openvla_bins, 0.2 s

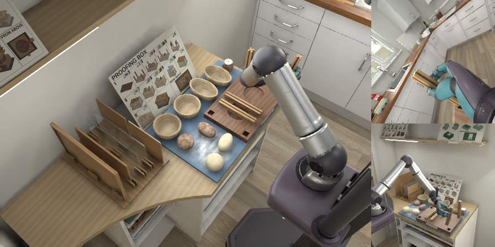R 463 -242 1470, 54 -53 65, 81 54 -24, 18, tips 15 31 124, 23 64 125, 6 64 125, -10 42 56, -22 42 51. Base. Camera 1283, -1 -57 -82

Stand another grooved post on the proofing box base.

130 135 139 134 129 132 10 128 128 128 128 128 128 128 128 128 128 128 128 128 128 128 128 128 128
